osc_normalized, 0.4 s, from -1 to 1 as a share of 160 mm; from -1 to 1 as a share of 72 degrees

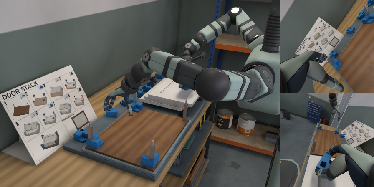R 401 -118 174, -44 20 -88, 44 90 -1, 46, tips 12 9 104, 20 68 105, 6 68 105, -9 35 47. L 512 379 219, 0 0 -100, -99 12 0, 81, tips 13 10 103, 18 -89 104, 3 -89 105, -11 -90 102. Base. Camera 29 1211 716, 40 -82 -41, -89 -45 3

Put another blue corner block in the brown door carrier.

[-0.163, 0.655, 0.064, 0.002, 0.000, 0.241, 0.21, 0.000, 0.000, 0.000, 0.000, 0.000, 0.000, 0.000, 0.000, 0.000, 0.000, 0.000, 0.000, 0.000, 0.005, -0.002, 0.000, 0.000, 0.000, -1.00, 0.000, 0.000, 0.000, 0.000, 0.000, 0.000, 0.000, 0.000, 0.000, 0.000, 0.000, 0.000, 0.000, 0.000, 0.000]
